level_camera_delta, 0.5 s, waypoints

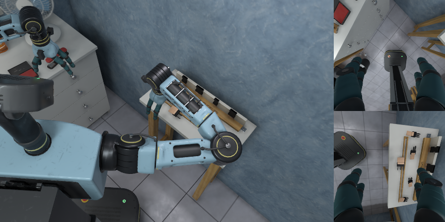R 25 854 571, 8 98 19, 63 -20 75, 112, tips 19 -66 131, 19 66 131, -19 66 131, -19 -66 131. L -404 775 673, 0 100 0, 100 0 -5, 112, tips 19 66 131, 19 -66 131, -19 -66 131, -19 66 131. Base. Camera 1043, 4 85 53, 100 -5 0

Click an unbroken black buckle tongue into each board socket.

R526535529500500500477t500515500i500486500m500486500r500514500 L500500500 B500500500
